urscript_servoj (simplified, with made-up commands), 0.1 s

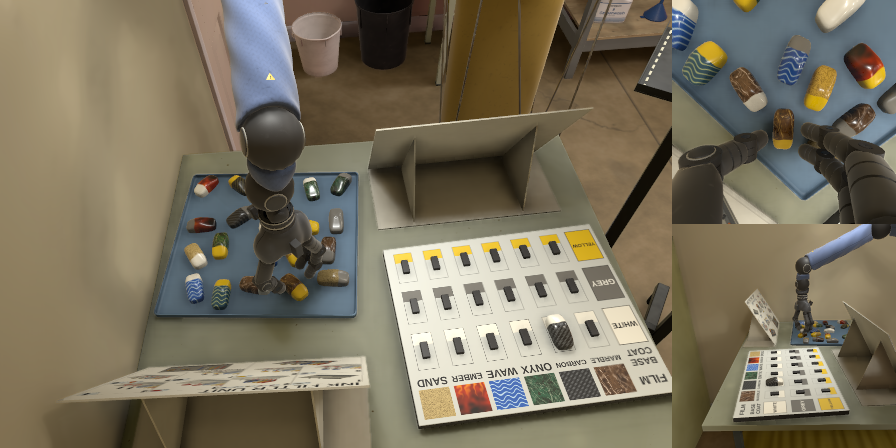R joints 98 54 -125 72 -64 13 -22, 818 -646 55, -1 0 -100, -65 76 1, 40, tips 0 -32 177, 15 31 178, -15 30 178. Torso joints 843. Base. Camera 1343 -518 886, -61 -4 -79, 2 100 -6
servoj([1.7019, 0.9464, -2.1807, 1.2543, -1.1152, 0.2208, -0.3766])
rq_move(187)
set_thumb([0.000, -0.032, 0.177])
set_index([0.015, 0.031, 0.178])
set_middle([-0.015, 0.030, 0.178])
set_torso([0.843])
set_base([0.000, 0.000, 0.0000])

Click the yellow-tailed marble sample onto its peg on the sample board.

servoj([1.6738, 0.9367, -2.1783, 1.2361, -1.0950, 0.2215, -0.3871])
rq_move(188)
set_thumb([0.000, -0.031, 0.176])
set_middle([-0.015, 0.031, 0.178])
